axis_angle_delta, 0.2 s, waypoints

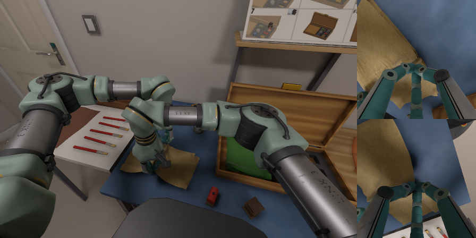R 354 188 62, -2 0 -100, -50 87 1, 0, tips 0 -10 147, 4 2 147, -6 5 146. L 496 185 63, 2 0 -100, 100 -9 2, 0, tips 0 3 147, 6 -5 148, -7 -4 146. Base. Head 15 40. Camera 108 24 525, 74 20 -65, 26 -97 0

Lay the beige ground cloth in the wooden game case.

right position: 0.0 0.1 0.2; rotation: -0.90 0.18 -0.40 0.1; gripper: 1.2; thumb: 0.0 1.7 -1.0; index: -2.3 -1.3 -1.7; middle: 1.9 -1.2 -1.4
left position: 0.0 0.0 0.1; rotation: 0.04 0.87 0.49 0.1; gripper: 0.7; thumb: 0.0 -1.0 -0.6; index: -1.6 1.1 -1.1; middle: 1.3 0.8 -0.8
base: 0.0 0.0 0.0
